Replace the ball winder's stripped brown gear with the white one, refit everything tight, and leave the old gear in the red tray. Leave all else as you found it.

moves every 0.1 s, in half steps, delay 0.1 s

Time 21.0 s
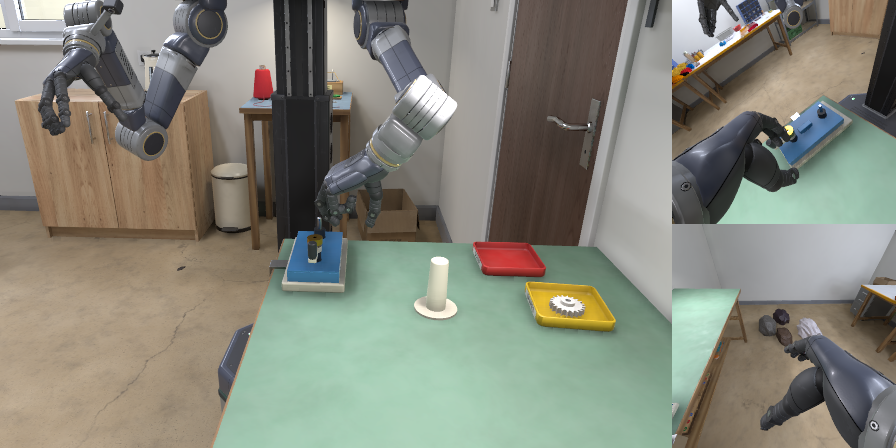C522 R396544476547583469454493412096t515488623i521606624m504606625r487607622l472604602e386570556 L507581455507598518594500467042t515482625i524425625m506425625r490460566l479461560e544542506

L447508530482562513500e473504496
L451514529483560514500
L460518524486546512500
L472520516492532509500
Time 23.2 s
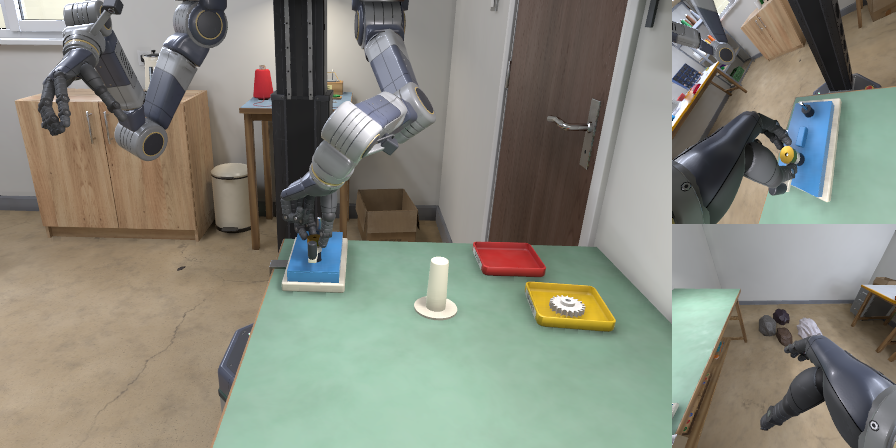C522 R396544476547583469454493412096t515488623i521606624m504606625r487607622l472604602e386571556 L492592461500600500562500421026t515474625i524433625m506432625r490460566l479461560e535546507

L501500502500498500500t500495500i500505500m500504500
L500498503500494500500t500497499i500502500m500501500
L501498502500490500500t501487496i499506498m500505498r500500498l500500498
L501500502500488500500t502477492i498510496m500509496r500500497l501500497
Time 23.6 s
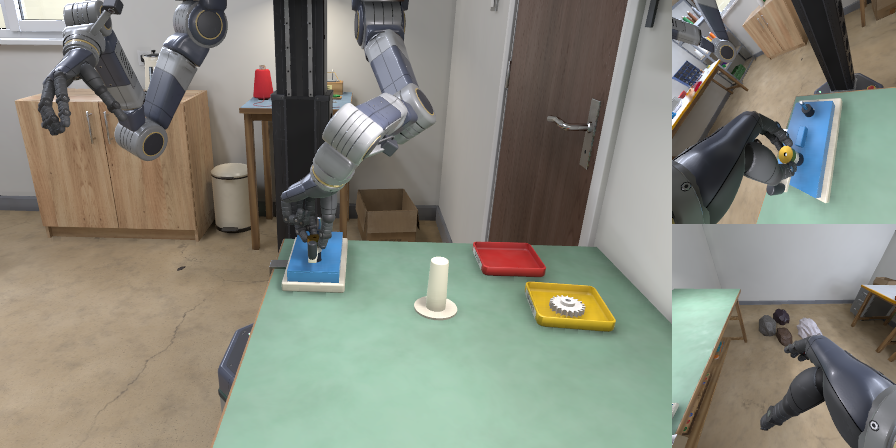C522 R396544476547583469454493412096t515488623i521606624m504606625r487607622l472604602e386571556 L493593461500600500564500423022t515472625i524436626m506434625r490460566l479461560e536547507

L501498504500482500500t503473490i498513495m500512495
L501498504498474501500r500500497l501499497
L501498504498456501500t505473490i497513496m499512495r500500497
L500498503500440500500m499513495l500500498
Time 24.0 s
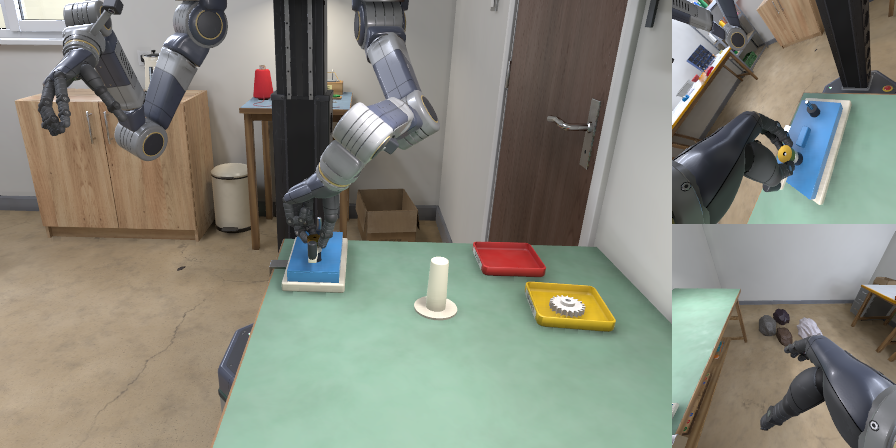C522 R396544476547583469454493412096t515488623i521606624m504606625r487607622l472604602e386571556 L493593461500600500576500435019t512470624i525437625m507434625r490460562l479461556e538550510

L500498503500432500500t508474490i497512496r500500497l500500498e528544545
L498498501500430500500
L497498500500428500500t512473490r500499497l500499498
L497498500500428500500
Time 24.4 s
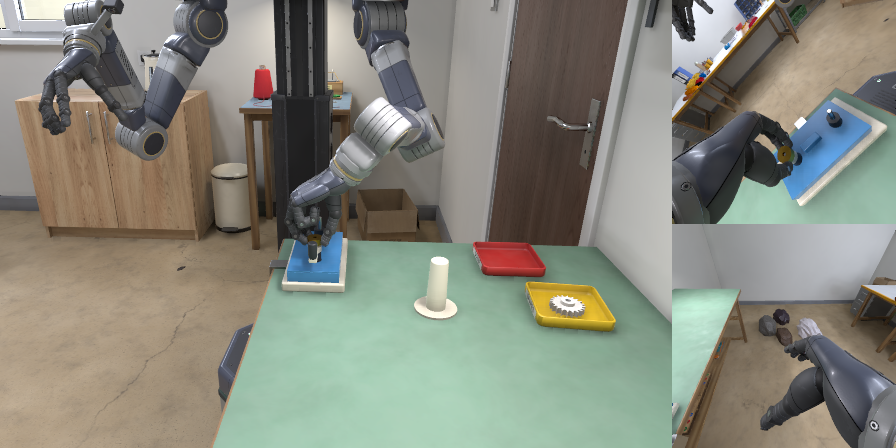C522 R396544477547583469454493412096t515488623i521606624m504606625r487607622l472604602e386570556 L493593462500600500598500480019t511470624i524438625m506434625r490460559l479460553e544560520

L498498501500430500500
L500498503500432500500t504473489r499499498l500499499
L500498503500454500500
L500498503500482500500
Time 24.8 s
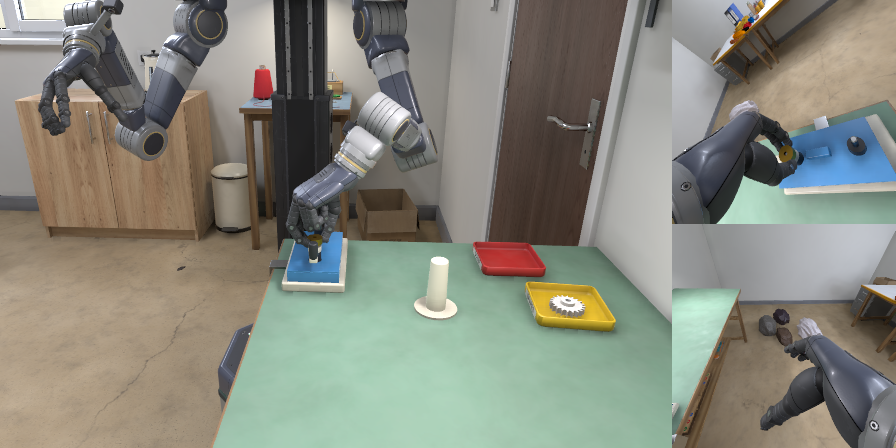C522 R396544476547583469454493412096t515488623i521606624m504606625r487607622l472604602e386571556 L493593461500600500595500531019t517470624i524436625m506436625r490458557l478459552e544570532

hold
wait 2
Lt502474490i498514495m500511495r500499500l500499499
L498498504
hold
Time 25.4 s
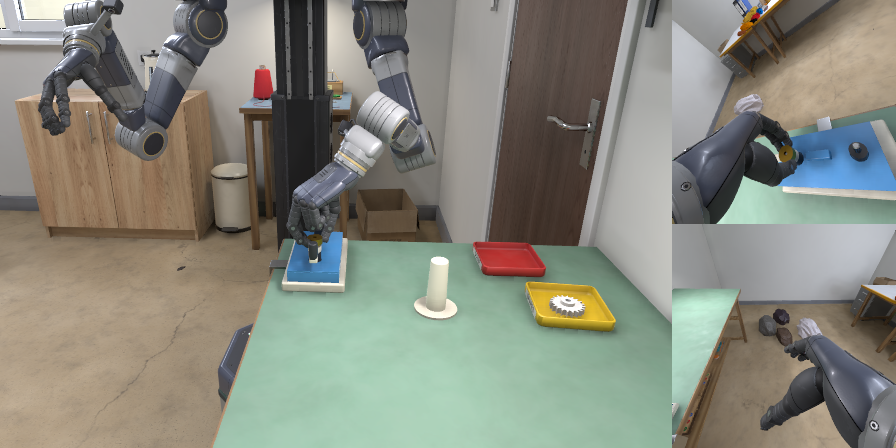C522 R396544476547583469454493412096t515488623i521606624m504606625r487607622l472604602e386571556 L493593461500600500594500534019t516470624i524437625m506436625r490458556l478458551e543571533

hold
L498498504500512500500t501484495i498508497m500507497
L498498504500524500500t500497500i500501500m500501500
L500498503500524500500t500501500i500499500m500499500
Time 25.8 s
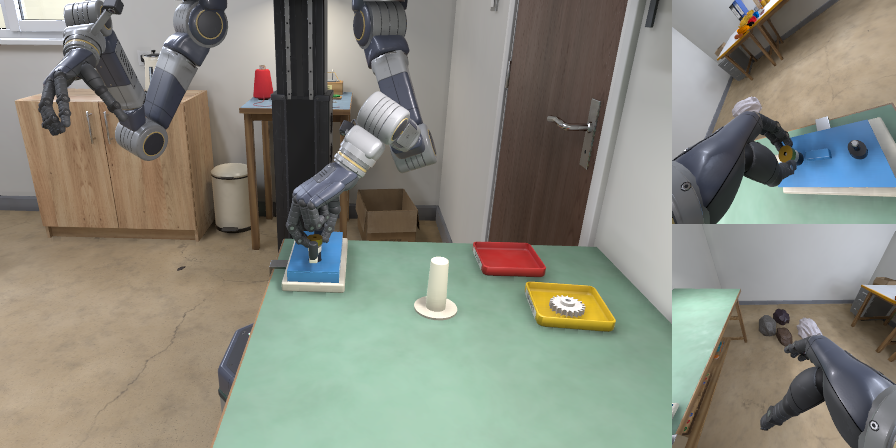C522 R396544476547583469454493412096t515488623i521606624m504606625r487607622l472604602e386571556 L492593461500600500596500529019t516470624i524437625m506435625r490457556l478458551e544571533

L497500503500520500500t501502500i500497500m500498500
L489500499500516500500t501502500i500496500m500496500
L480498496500510500500t500505499i500494500m500494500r500501501l500501501
L485498497t499503499i500495500m500496500r500500503l501502503
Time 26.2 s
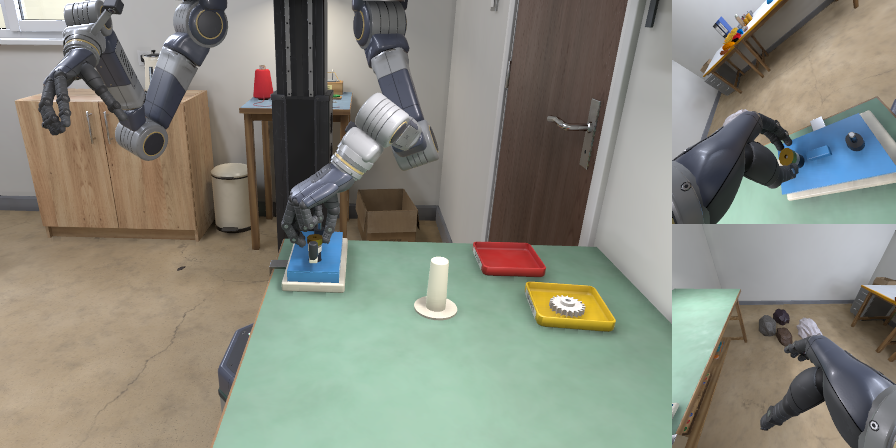C522 R396544477547583469454493412096t515488623i521606624m504606625r487607622l472604602e386571556 L491593461500600500599500515030t517478625i525433625m506432625r490457556l478458551e544568529

Lr500501504l501502506
Lt498495499i499499500r500503504l501501503
Lt498493499r500502506l500500502
L498498501t497492499l500500502
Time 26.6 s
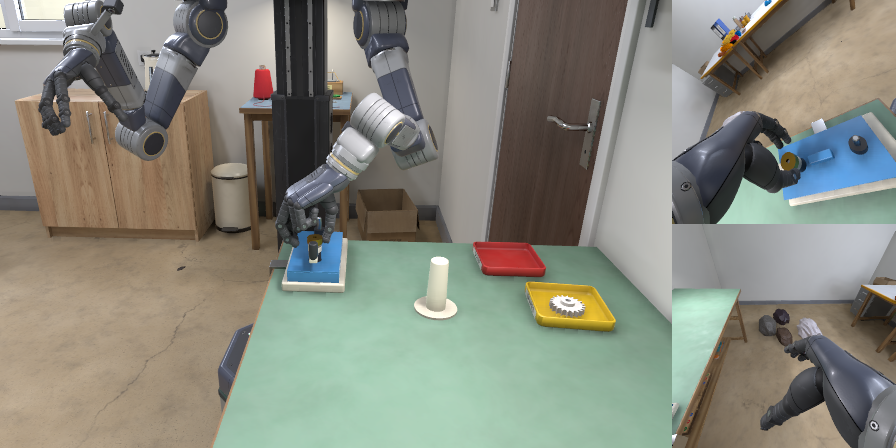C522 R396544476547583469454493412096t515488623i521606624m504606625r487607622l472604602e386571556 L490593461500600500599500514039t516483624i524429625m506429625r490460561l478460555e543567527

L492498509t497491499
L486498514t497490499r500500502
L480498514t499489499l500500502
L474498509t501486498
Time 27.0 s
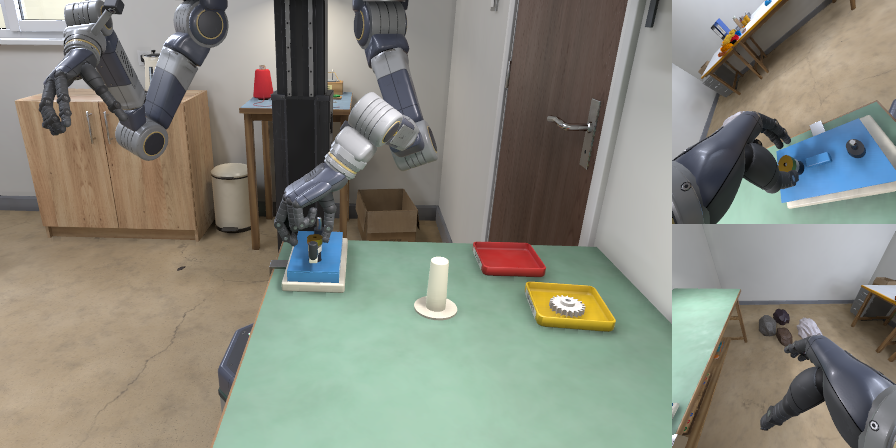C522 R396544476547583469454493412096t515488623i521606624m504606625r487607622l472604602e386571556 L488593463500600500599500514041t513485625i524429625m506429625r490460565l478460557e543568528

L472498501t501484498
L474498491t499482497l501501501
L483498480t495484497
L494500474t493491498
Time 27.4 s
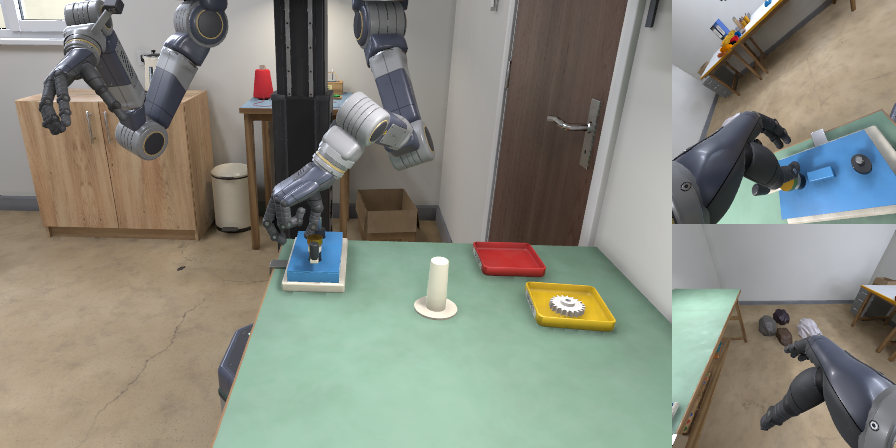C522 R396544477547583469454493412096t515488623i521606624m504606625r487607622l472604602e386571556 L483593463500600501599500514028t520472623i524429625m506429625r490460566l478461559e541568528

L505500478t495498500
L513498484t498505501
L518496490t501509502
L520498496t502511502
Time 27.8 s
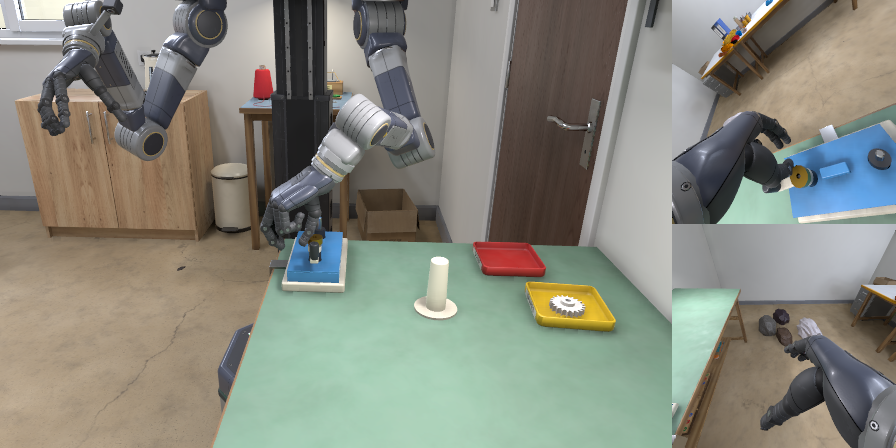C522 R396544476547583469454493412096t515488623i521606624m504606625r487607622l472604602e386571556 L484592458500600500599500514024t513468622i524429625m506429625r490460566l479461559e540565524

L524502503t502513502
L526502512t503515503
L521502522t505517503e514506514
L512502529t508514502
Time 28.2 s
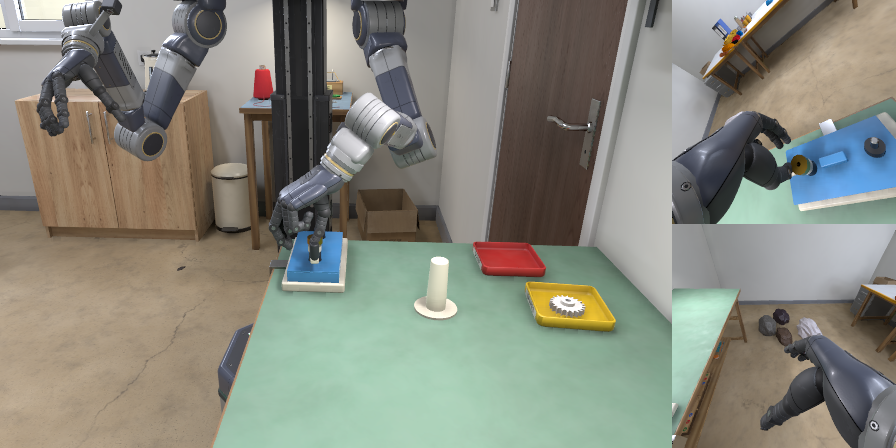C522 R396544476547583469454493412096t515488623i521606624m504606625r487607622l472604602e386571556 L488592457500600500599500514031t509475623i524429625m506429625r490460566l479461559e542565525

L500500531t510507501
L489500528t508500500
L483500517500500500500t504497500
L480500507t500494500
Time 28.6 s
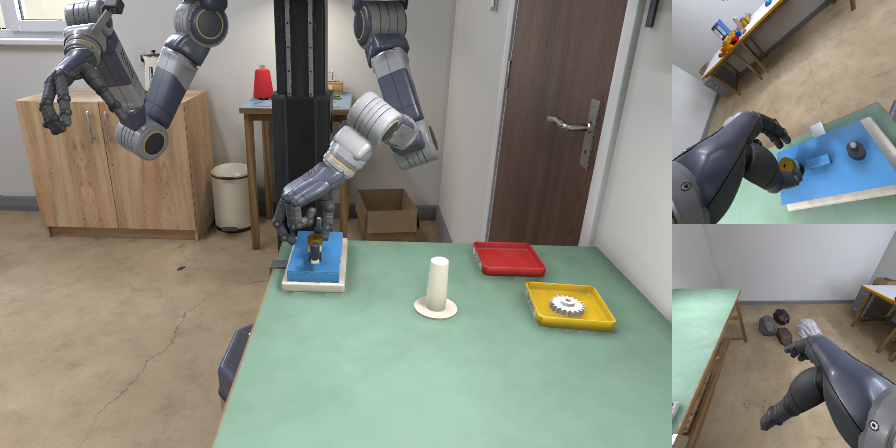C522 R396544477547583469454493412096t515488623i521606624m504606625r487607622l472604602e386571556 L488592463500600500599500514042t519487625i524429625m506429625r490460566l479461559e543568528

L480500498t498493500
L482498491t497490500
L487498485t495489499
L495500478t493491499
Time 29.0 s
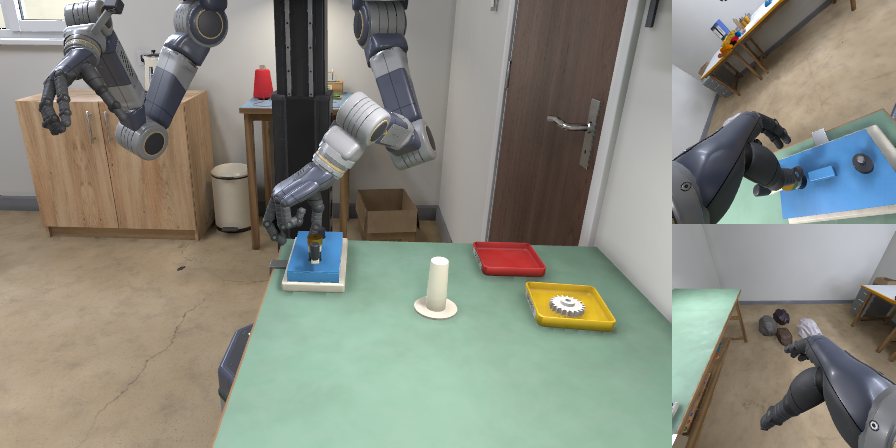C522 R396544477547583469454493412096t515488623i521606624m504606625r487607622l472604602e386570556 L483592463500600501599500514038t523482625i524429625m506429625r490460566l479461559e542567527

L502498475t490492499
L512498474t488496499
L521500482t488502500
L526502494t491506500
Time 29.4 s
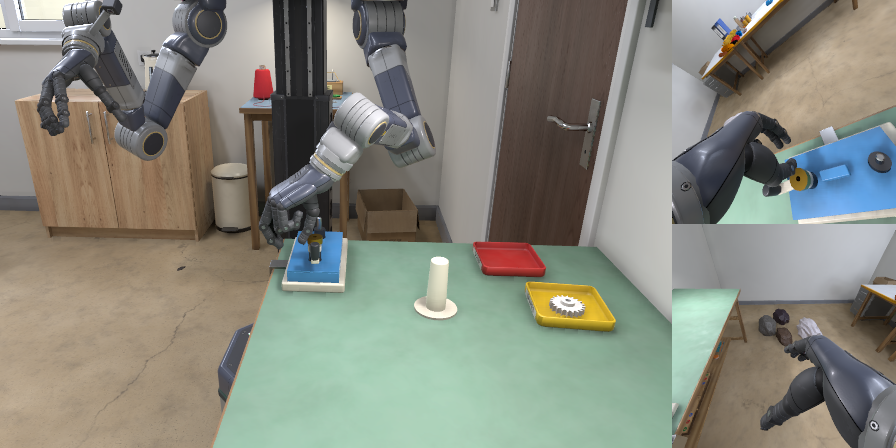C522 R396544476547583469454493412096t515488623i521606624m504606625r487607622l472604602e386570556 L483592458500600500599500514024t516468623i524429625m506429625r490460566l479461559e541565524

L528500505t495509501
L524500513t500510501
L516500518t503509501
L509500523t506508501
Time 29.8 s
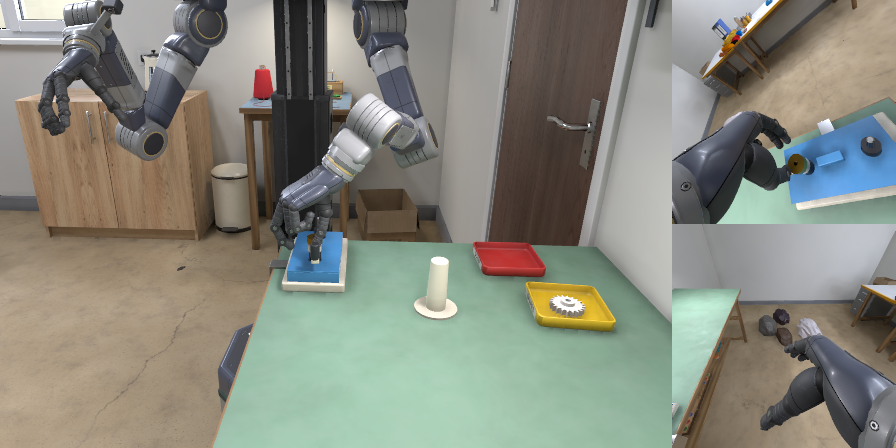C522 R396544476547583469454493412096t515488623i521606624m504606625r487607622l472604602e386570556 L488592458500600500599500514031t506475623i524429625m506429625r490460566l479461559e543565525

L499498527t509505502
L491498526t511501502
L483500520t511496501
L478500511t509491500
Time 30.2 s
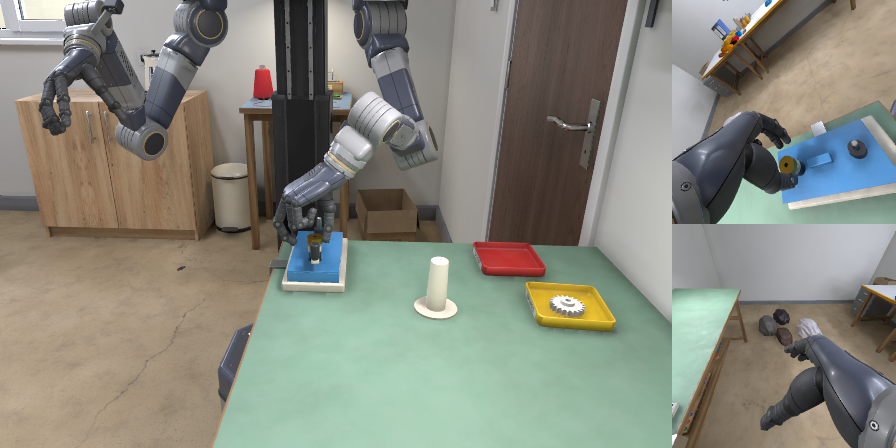C522 R396544476547583469454493412096t515488623i521606624m504606625r487607622l472604602e386570556 L488592463500600500599500514044t512488625i524429625m506429625r490460566l479461559e543568528

L476500502t505489499
L478498493t502487499
L483498483t498487499
L492498478t494490499
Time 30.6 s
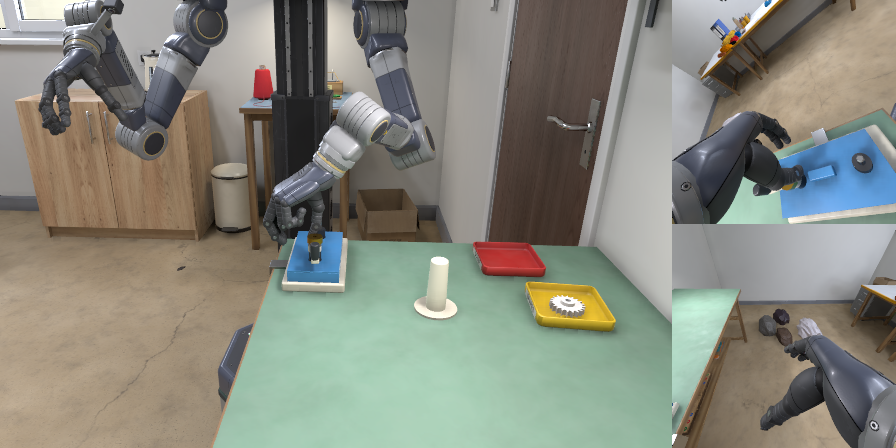C522 R396544477547583469454493412096t515488623i521606624m504606625r487607622l472604602e386570556 L483592463500600500599500514035t524479625i524429625m506429625r490460566l479461559e541567528

L503498476
L513500478t491500499
L520502486t492505500
L526502494t493508501
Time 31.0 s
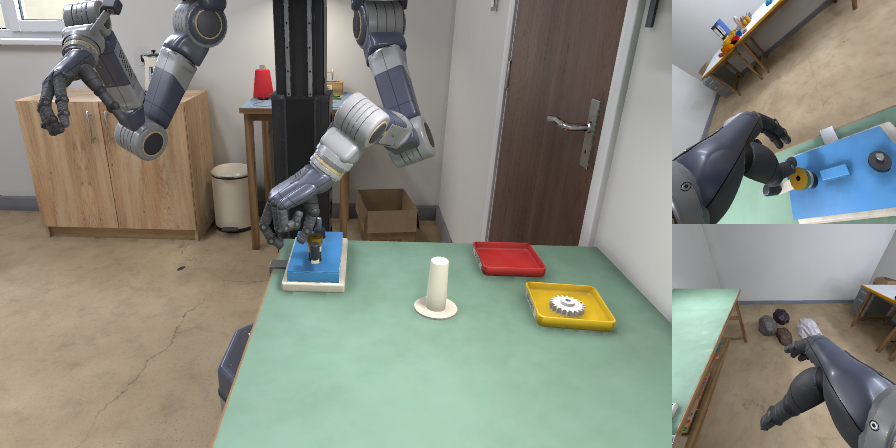C522 R396544476547583469454493412096t515488623i521606624m504606625r487607622l472604602e386570556 L483592458500600500599500514023t517467622i524429625m506429625r490460566l479461559e541565524

L528500502t495511502
L526500512t499514502
L520502520t502515503
L512502527t506513502
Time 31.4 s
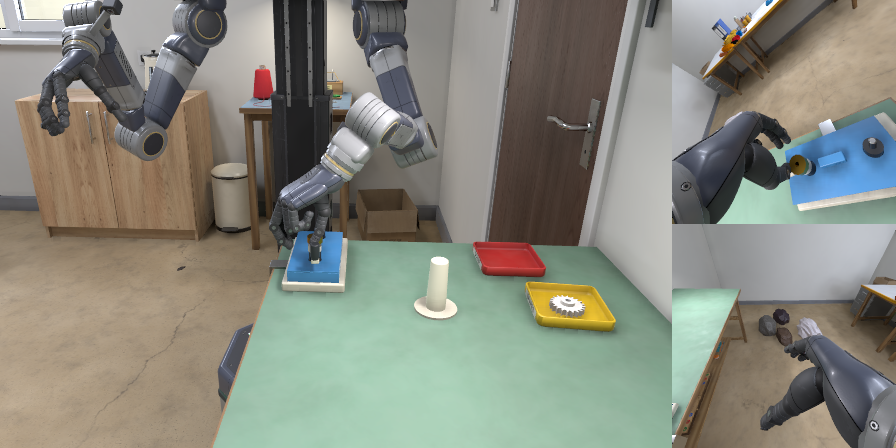C522 R396544476547583469454493412096t515488623i521606624m504606625r487607622l472604602e386570556 L488592458500600499599500514030t507474623i524429625m506429625r490460566l479461559e542565525

L501500528t509508502
L491498526t510502501
L484500519t509497500
L479500510t506493500
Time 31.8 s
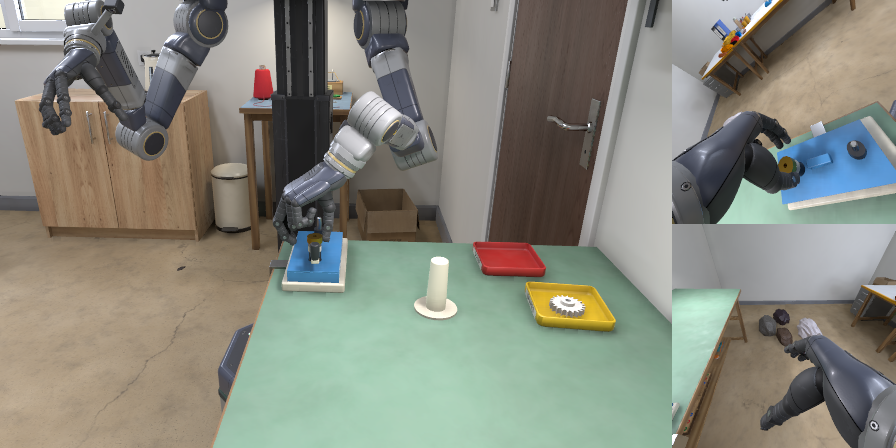C522 R396544476547583469454493412096t515488623i521606624m504606625r487607622l472604602e386570556 L488592462500600500599500514044t513488625i524429625m506429625r490460566l479461559e543568528

L476500499t503491500
L479498491t500490499
L486498483t496489499
L493498480t494492499
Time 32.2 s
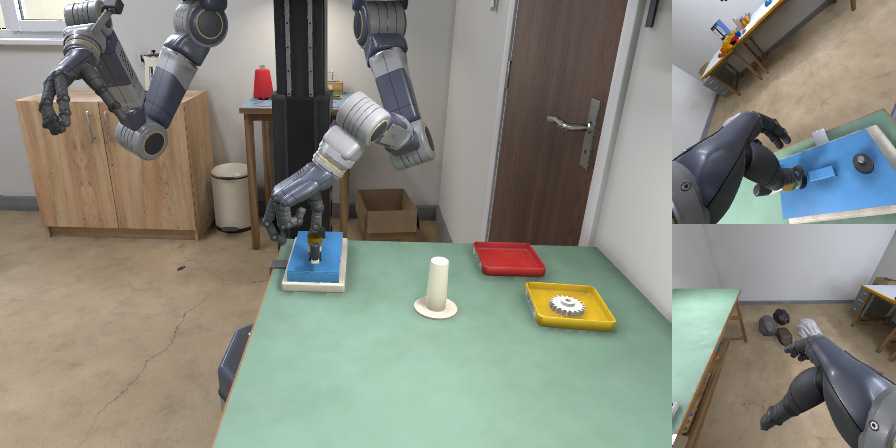C522 R396544477547583469454493412096t515488623i521606624m504606625r487607622l472604602e386570556 L483592462500600500599500514037t523481625i524429625m506429625r490460566l479461559e541568528

L503498476t491493499
L513498476t489497499
L523500483t490502500
L526500494t492507501
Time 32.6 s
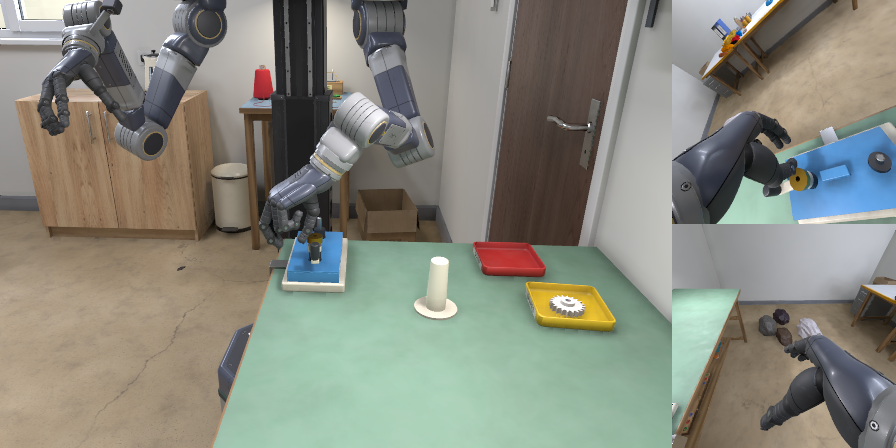C522 R396544476547583469454493412096t515488623i521606624m504606625r487607622l472604602e386570556 L483592458500600500599500514024t517468623i524429625m506429625r490460566l479461559e540565524

L527502504t495510502
L526502512t499512502
L520502520t503513502e514506514
L512500524t506511502
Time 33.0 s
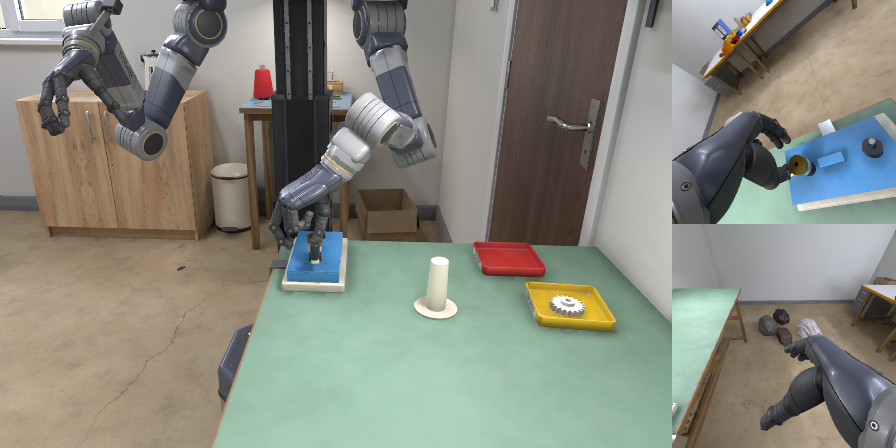C522 R396544476547583469454493412096t515488623i521606624m504606625r487607622l472604602e386570556 L488592458500600499599500514031t506475623i524429625m506429625r490460566l479461559e542565525

L507500520t509506502
L502500512t510501501
Lt509497500
Lt506495500
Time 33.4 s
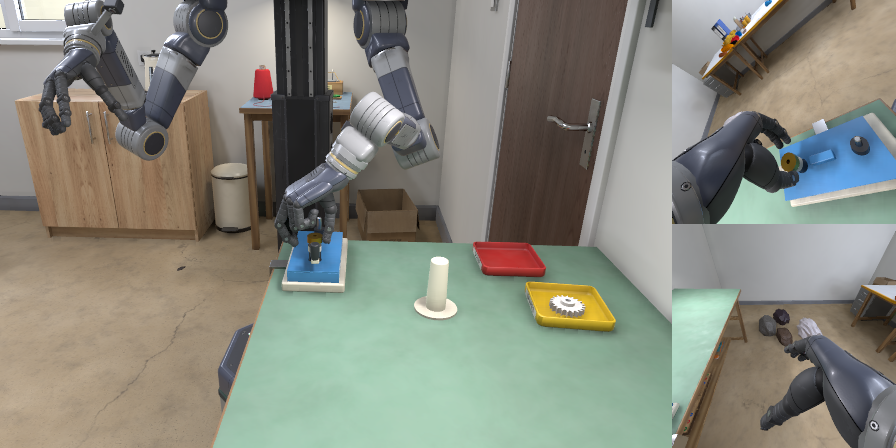C522 R396544477547583469454493412096t515488623i521606624m504606625r487607622l472604602e386570556 L489592461500600500599500514042t514486625i524429625m506429625r490460566l479461559e544567527

Lt504493500
L495498510t503491499
L489498518t502490499
L481498518t502489499
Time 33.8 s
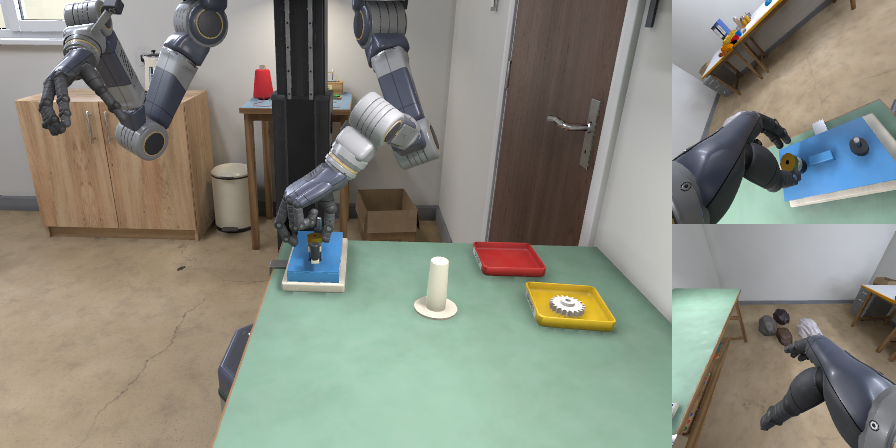C522 R396544476547583469454493412096t515488623i521606624m504606625r487607622l472604602e386570556 L489592462500600500599500514041t517485625i524429625m506429625r490460566l479461559e544567528

L476498512t501488499
L476498499t499487498
L480498488t497488498
L487498482t495492498
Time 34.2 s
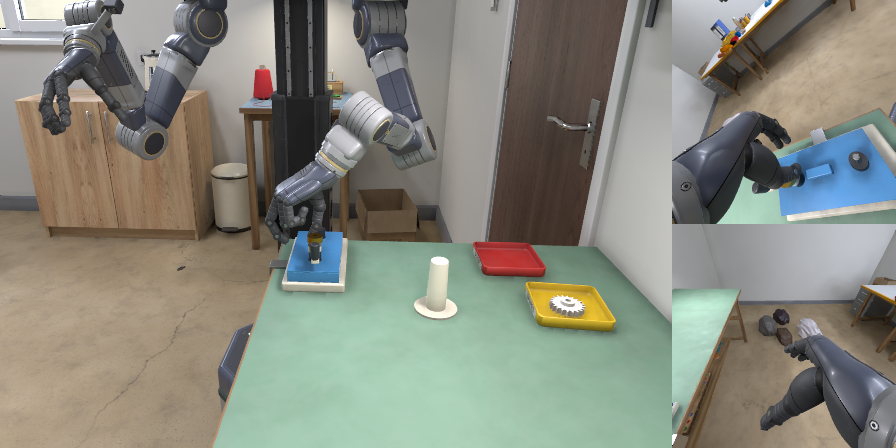C522 R396544477547583469454493412096t515488623i521606624m504606625r487607622l472604602e386570556 L484592463500600500599500514031t521476624i524429625m506429625r490460566l479461559e542568528

L495498478t494497499
L505500478t494502500
L513500481t495505501
L519500489t496508502
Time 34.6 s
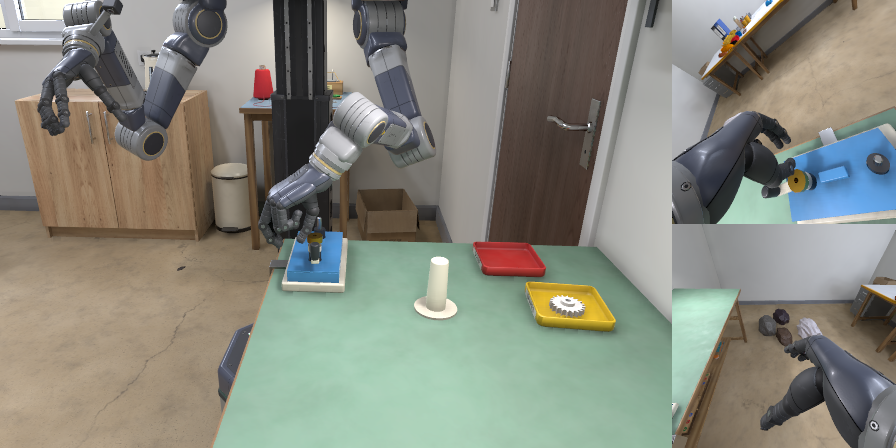C522 R396544476547583469454493412096t515488623i521606624m504606625r487607622l472604602e386570556 L483592458500600500599500514023t516468622i524429625m506429625r490460566l479461559e541565524

L525500495t497510502
L527500504t499512502
L526502512t501513502
L519502523t504513502
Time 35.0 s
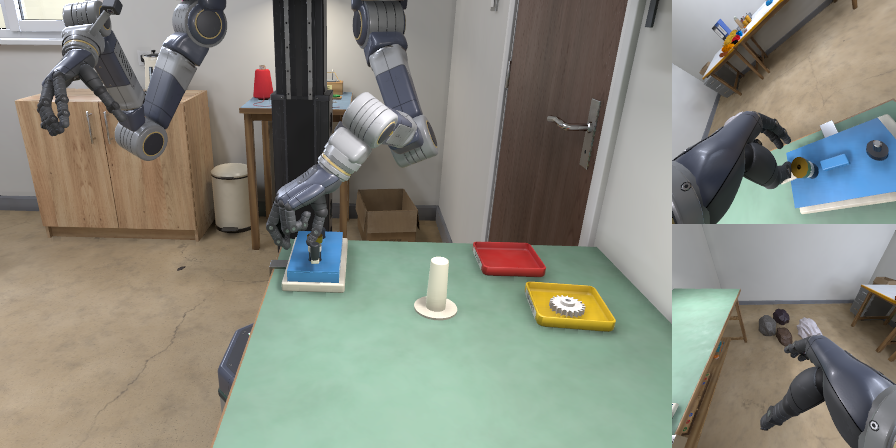C522 R396544476547583469454493412096t515488623i521606624m504606625r487607622l472604602e386570556 L487592457500600500599500514029t509473623i524429625m506429625r490460566l479461559e542564524

L511500528t507509502
L501500528t509505501
L489500525t509500501
L481500518t507496500
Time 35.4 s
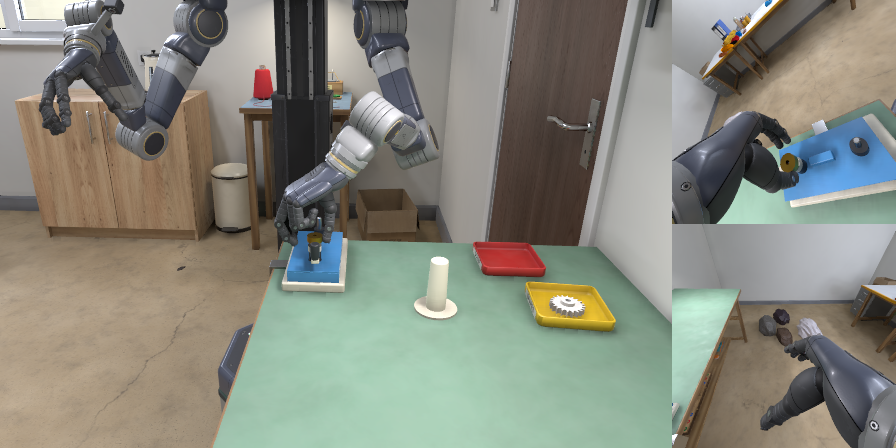C522 R396544476547583469454493412096t515488623i521606624m504606625r487607622l472604602e386570556 L489592462500600500599500514043t514487625i524429625m506429625r490460566l479461559e543567528

L479498510t504493500
L479498500t501491499
L479498491t498490499
L486498483t495489499
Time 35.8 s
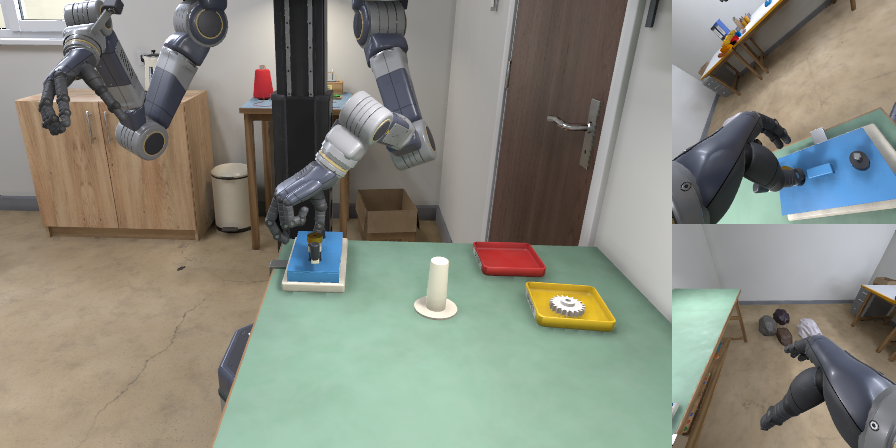C522 R396544477547583469454493412096t515488623i521606624m504606625r487607622l472604602e386570556 L485592463500600500599500514041t521485625i524429625m506429625r490460566l479461559e542568528

L495498478t493492499
L503498476t491494499
L515500477t489499499
L521502485t491503500
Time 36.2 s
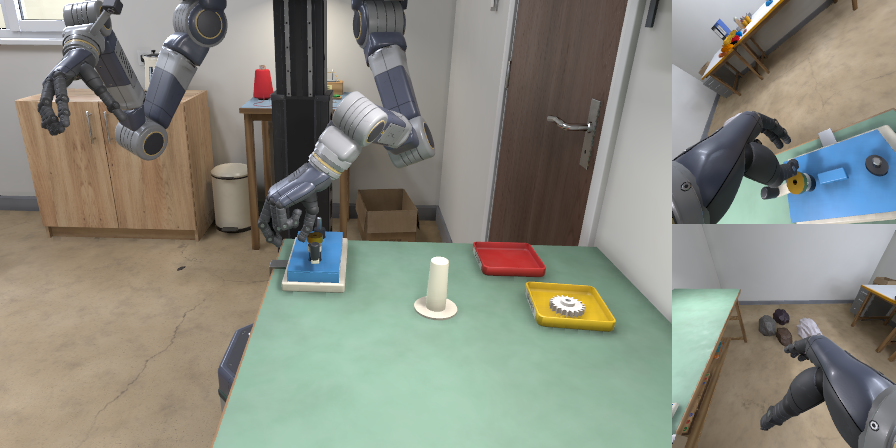C522 R396544476547583469454493412096t515488623i521606624m504606625r487607622l472604602e386570556 L483592459500600500599500514026t518470623i524429625m506429625r490460566l479461559e541565525

L525500495t495506501
L526498506t498507501
L524500513t501508501
L517500520t504507501
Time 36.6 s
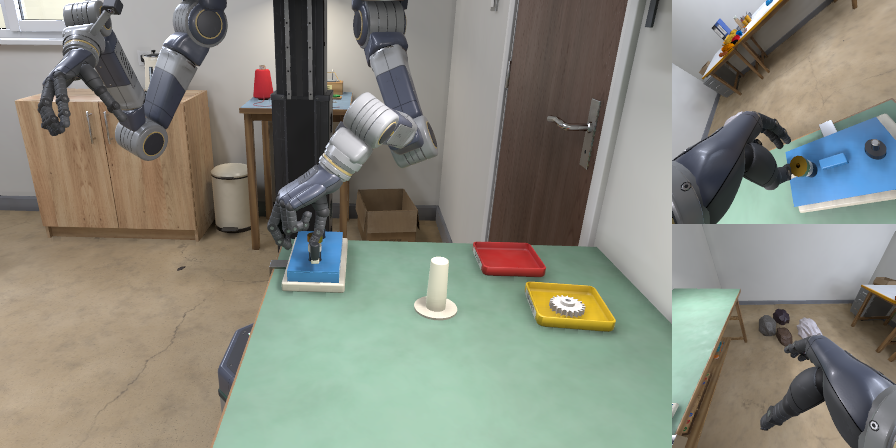C522 R396544476547583469454493412096t515488623i521606624m504606625r487607622l472604602e386570556 L487592457500600500599500514031t508475623i524429625m506429625r490460566l479461559e542565524

L509500523500502500500t507504501
L508498519500510500500t508501501
L509498511500520500500t508497501
L510498505500524500500t506495500
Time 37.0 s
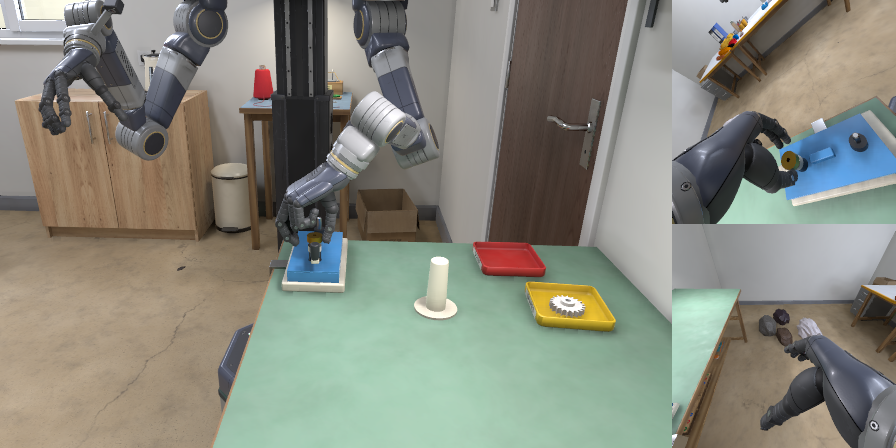C522 R396544477547583469454493412096t515488623i521606624m504606625r487607622l472604602e386570556 L490592461500600500600500509039t513483625i524429625m506429625r490460566l479461559e543566527

L511498504500524500500t502498500i500504500m500503500
L511498504500524500500t499499499m500504500
L511496504500520500500i500505500m500504500
Lt498500500i500505500m500504500
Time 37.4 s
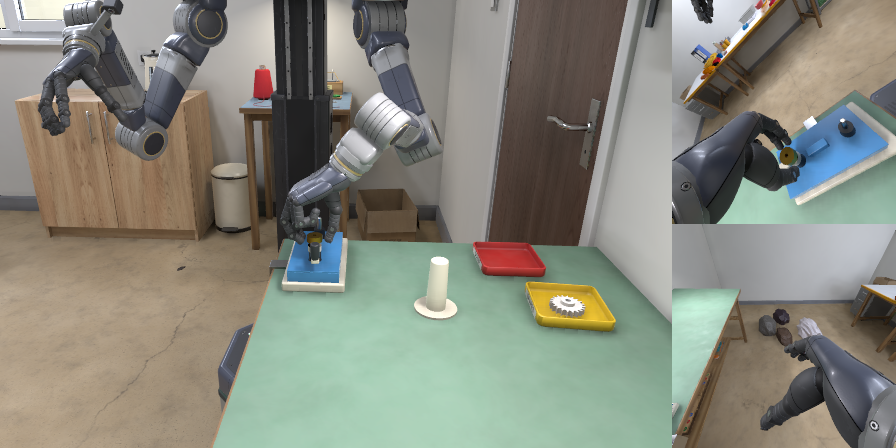C522 R396544476547583469454493412096t515488623i521606624m504606625r487607622l472604602e386570556 L492592461500600499600500491032t516480624i524433625m506432625r490460566l479461559e544563524

Li500505500m500504500
L501500502500490500500i500505500m500504500
L501500502500476500500i500501500m500505500
L501498502500460500500t500494499i500502499m500501499r500499500e508520528
